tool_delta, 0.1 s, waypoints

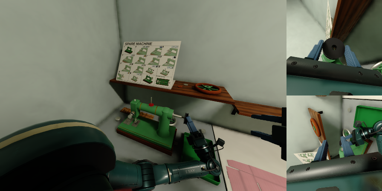R 334 205 205, 16 50 85, -8 86 -50, 37. L 236 347 390, -28 -58 77, 30 71 64, 58. Base. Head 44 27. Camera 1359, 0 46 89, 100 0 0

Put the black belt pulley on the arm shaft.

R500500500 L495499504500501500490 B500500500 E496501
